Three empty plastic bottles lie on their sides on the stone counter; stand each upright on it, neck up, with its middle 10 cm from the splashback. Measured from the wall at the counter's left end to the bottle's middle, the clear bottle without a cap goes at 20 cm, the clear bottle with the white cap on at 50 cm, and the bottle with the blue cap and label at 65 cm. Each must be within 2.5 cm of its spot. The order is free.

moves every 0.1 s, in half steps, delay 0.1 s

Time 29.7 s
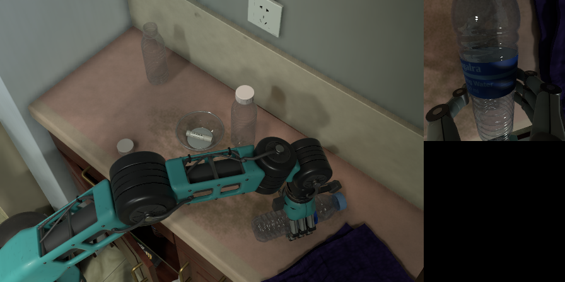C556 R539761367499600499535499406052t500463622i519530623m500530623r481530623

R498478500508498475500
R498468502509498467500
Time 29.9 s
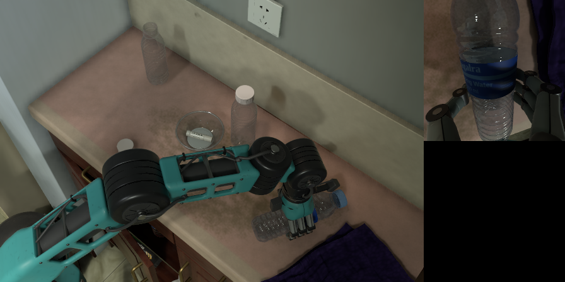C556 R539759367507600502536499407051t500463622i519530623m500530623r481530623

R497460506510498463500
R497456510510498463500
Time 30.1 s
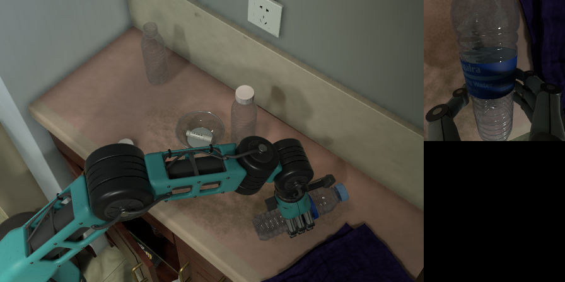C556 R539755368521598506536498407051t500463622i519530623m500529623r481530623

R499458514512498463500
R502462520512498463500
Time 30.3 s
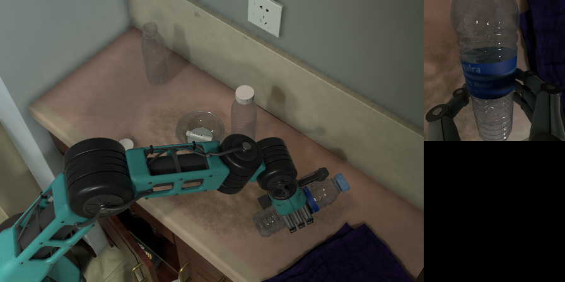C556 R539750369534594510537497407051t500463621i519530623m500529623r481529623

R505466528512498463500
R505472534512496463500
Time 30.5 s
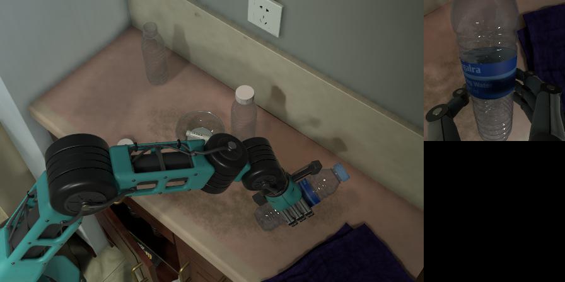C556 R539746372546588515537496407051t500463621i519530623m500529623r481529623

R506478538515496464500
R506484540515496464500
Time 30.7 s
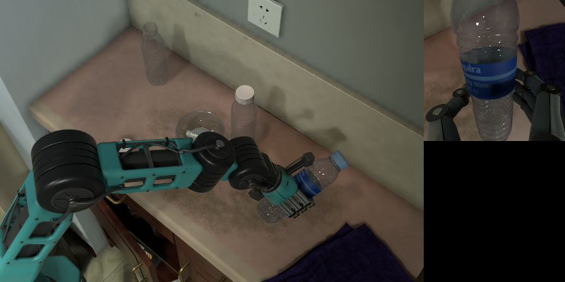C556 R540744376557580520538496407051t500463621i519530623m500529623r481529623

R506488542515498464500
R506492544514498462500
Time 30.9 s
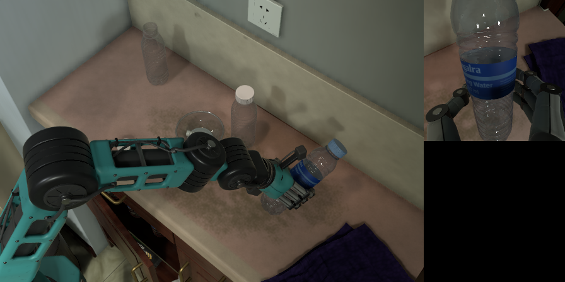C556 R541742381566571525538496408051t500463621i519530623m500529623r481529623

R506496546516496462500
R508498543517496464500t500506500i500496500m500496499r500496499
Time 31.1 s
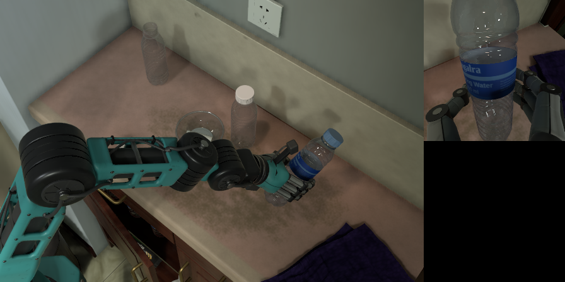C556 R542742386575559529539497408051t500463621i519530623m500529623r481529623

R508500543517496464500
R508504545517496464500
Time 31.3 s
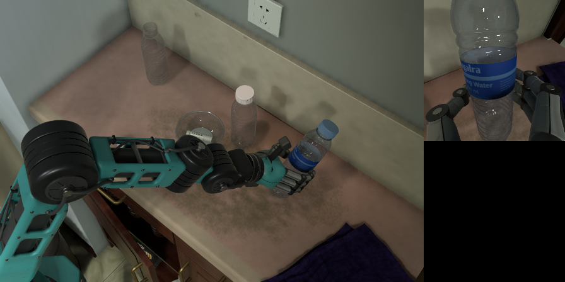C556 R542741390581547534540497408050t500463622i519529623m500529623r481529623

R508506545517496464500
R508508543519496464500
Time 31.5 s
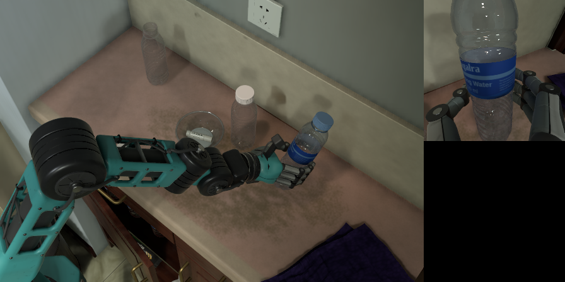C556 R543742395586534537541498409050t500463622i519529623m500528623r481529623

R507510535519496464500
R507514525517496466500
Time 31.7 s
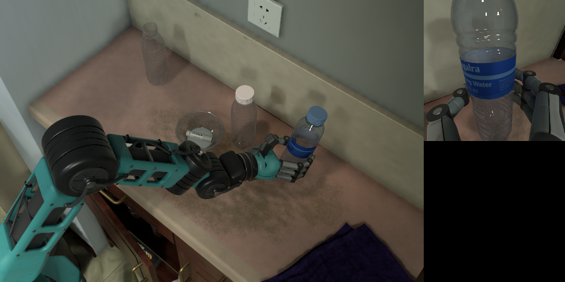C556 R544743399589520541542499409050t500463622i519529623m500528623r481528623

R504514516513496473500
R501510508510496481500
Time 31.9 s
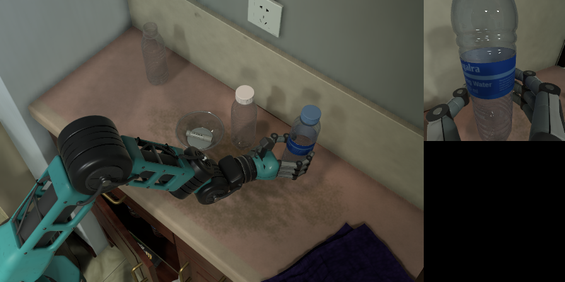C556 R545744401590509543543499410050t500464622i519529623m500528623r481528623

R500504502505498489500
hold
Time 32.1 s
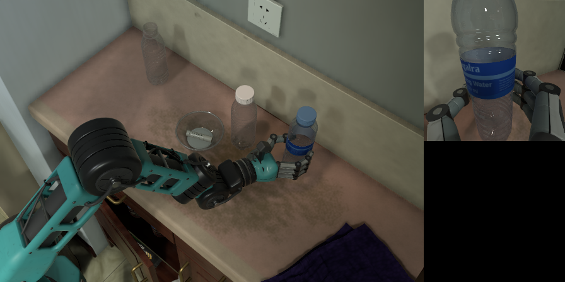C556 R545745402590504544544500410050t500464622i519529623m500528623r481528623

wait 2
R500502500
R500506500
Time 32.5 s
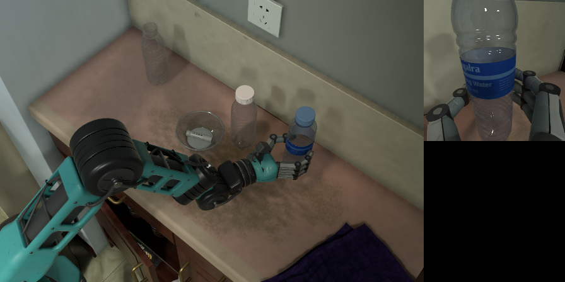C556 R545745402590503544544499410050t500464622i519529623m500528623r481528623

R500508500
R500508500
